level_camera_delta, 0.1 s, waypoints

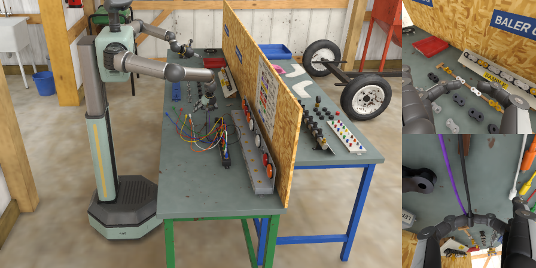R 47 1000 2077, -5 89 46, -99 -9 6, 7, tips 0 -10 129, 23 85 142, 0 14 130, -23 85 142. L -12 830 2644, 70 47 54, 61 -1 -79, 25, tips 0 23 129, 23 -102 129, 0 -20 131, -23 -103 129. Base. Camera 1057, 0 49 87, 100 0 0

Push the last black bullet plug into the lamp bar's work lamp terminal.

R500546500500500500493t500512492i500497501m500479488r500495502 L500500500500500500501t500500500i500500500m500500500r500500500 B500500500
